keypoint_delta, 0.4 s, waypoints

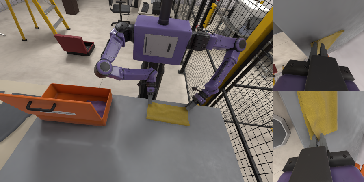R 137 779 516, 2 82 -58, -12 -57 -81, 13. L 413 781 475, -62 70 -35, -18 -56 -81, 13. Base. Camera 1657, 4 78 62, 100 -4 0

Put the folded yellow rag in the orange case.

R500486509501499501501499501 L504494503500500499500500499 B500500500
